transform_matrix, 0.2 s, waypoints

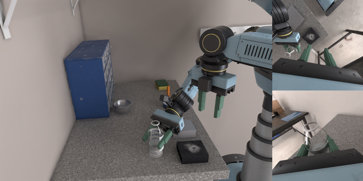R 616 259 64, 64 68 -35, 73 -68 1, 54. L 447 301 201, -1 0 -100, -57 82 0, 43. Camera 674 829 523, -2 -91 -42, -100 4 -5
right matrix: 0.232 0.729 0.644 0.616 0.259 -0.684 0.681 0.259 0.937 0.008 -0.348 0.064; gripper: 0.054
left matrix: -0.820 -0.573 -0.005 0.447 -0.573 0.820 -0.001 0.301 0.005 0.002 -1.000 0.201; gripper: 0.043

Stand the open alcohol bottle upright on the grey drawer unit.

right matrix: 0.240 0.729 0.641 0.616 0.256 -0.685 0.682 0.258 0.936 0.000 -0.351 0.061; gripper: 0.082
left matrix: -0.819 -0.573 -0.005 0.447 -0.573 0.819 -0.001 0.301 0.005 0.002 -1.000 0.201
